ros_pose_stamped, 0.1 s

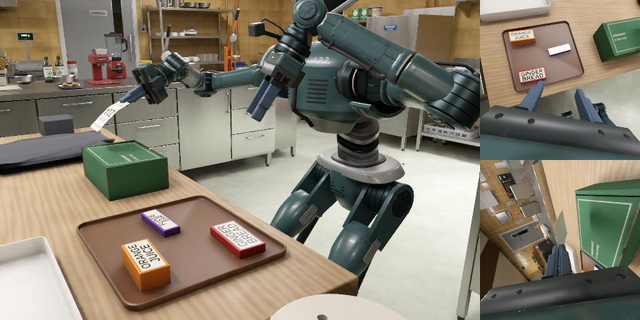R 583 -199 213, 85 32 -41, -42 -4 -91, 0. L 430 243 235, 48 -20 -86, -38 -93 0, 60. Base. Camera 841 932 372, -46 -84 -28, -88 48 -1
right_pose: {position: {x: 0.5831, y: -0.1987, z: 0.2126}, orientation: {x: -0.664, y: 0.514, z: -0.282, w: 0.463}}
right_gripper: {position: 0.0000}
left_pose: {position: {x: 0.4297, y: 0.2428, z: 0.2348}, orientation: {x: 0.946, y: -0.186, z: 0.262, w: 0.052}}
left_gripper: {position: 0.0600}
base: {forward: 0.0000, left: 0.0000, turn_left: 0.000}

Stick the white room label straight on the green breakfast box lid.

right_pose: {position: {x: 0.5837, y: -0.1997, z: 0.2119}, orientation: {x: -0.664, y: 0.515, z: -0.281, w: 0.464}}
left_pose: {position: {x: 0.4304, y: 0.2417, z: 0.2347}, orientation: {x: 0.946, y: -0.186, z: 0.261, w: 0.051}}
base: {forward: -0.0118, left: 0.0085, turn_left: 0.021}
